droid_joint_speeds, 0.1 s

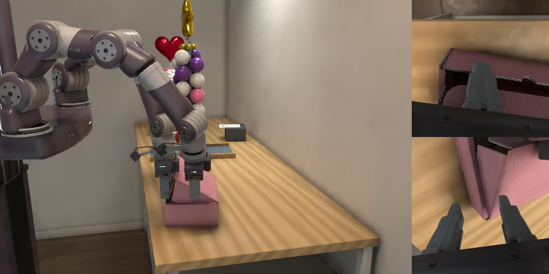R joints 7 36 51 55 35 47 -34, 506 -154 142, 1 42 -91, -2 91 42, 50. L joints -37 55 16 84 0 26 38, 409 -74 86, 0 0 -100, -2 100 0, 0. Torso joints 787. Base. Camera 547 -1235 572, -1 97 -25, 100 1 -1

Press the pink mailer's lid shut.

[-0.20, -0.09, 0.07, 0.09, 0.09, -0.12, 0.09, 0.47, 0.00, 0.00, 0.00, 0.00, 0.00, 0.00, 0.00, 1.00, 0.001, 0.000, 0.000, 0.00]
